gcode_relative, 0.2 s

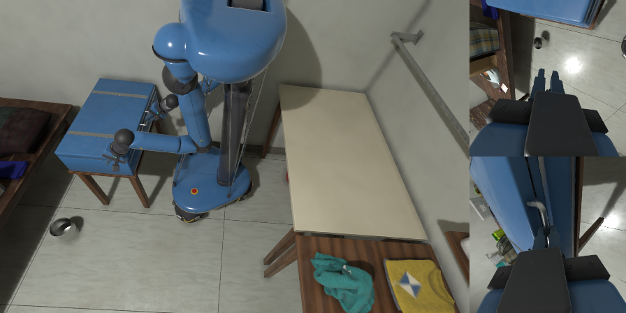R 378 -116 162, 71 0 -70, -70 -1 -71, 10. L 419 289 280, 50 0 -86, -86 0 -50, 14. Base. Camera -73 859 1215, -6 -58 -81, -99 -4 10

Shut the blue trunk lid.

T1 G91 G1 X-0.3 Y0.0 Z-3.9 A0.0 B0.0 C0.0 S6.8
